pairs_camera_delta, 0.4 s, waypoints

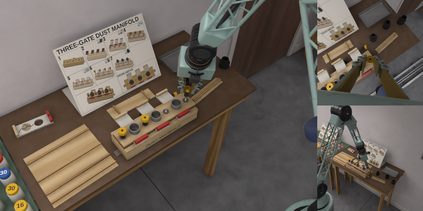R 115 -71 1303, -6 35 93, 99 11 2, 28. Camera 1117, 1 -64 -77

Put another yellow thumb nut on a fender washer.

position x=-56 y=+24 z=-43 rotation rx=+11.9 ry=+1.6 rz=-3.4 grip=-10
